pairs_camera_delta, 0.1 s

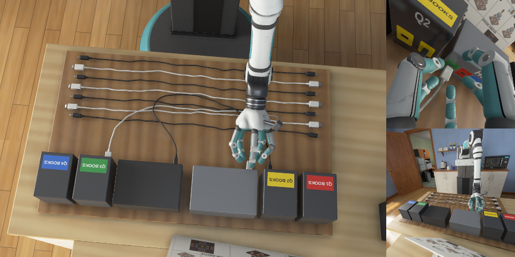R 170 87 1377, -7 98 20, -94 -13 32, 46, tips 0 -31 147, 43 -14 149, 18 25 147, -18 25 147, -30 -9 146. Base. Camera 1412, 0 -31 -95

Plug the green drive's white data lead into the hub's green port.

position x=+1 y=-4 z=+16 grip=+1 thumb thumb_x=+0 thumb_y=+0 thumb_z=+0 index index_x=-12 index_y=+4 index_z=-2 middle middle_x=+0 middle_y=+0 middle_z=+0 ring ring_x=+0 ring_y=+0 ring_z=+0 little little_x=+0 little_y=+0 little_z=+0 | base forward=+0 left=+0 turn_left=+0.0
